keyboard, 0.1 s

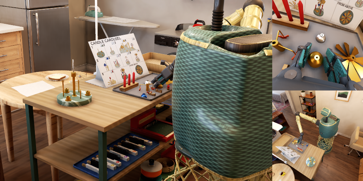R 148 671 2073, -55 70 45, 64 0 77, 48. Base. Camera 708, 1 33 94, 100 -2 0

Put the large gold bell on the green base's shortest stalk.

> a1 r2 s1 x10
